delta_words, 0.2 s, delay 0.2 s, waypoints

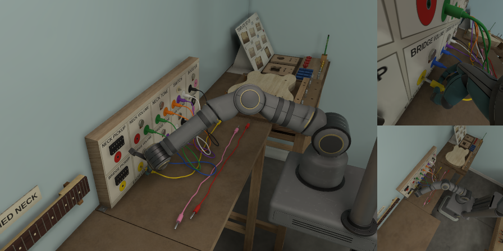R -149 766 906, -45 88 15, 45 8 89, 4, tips 16 26 90, 17 47 92, 5 38 53. Base. Camera 797, -1 53 84, 100 2 0

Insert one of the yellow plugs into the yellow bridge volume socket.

R left 9 up 2 away 4 tipleft 1 close 4t502516492i502484489m500500501 B500500500
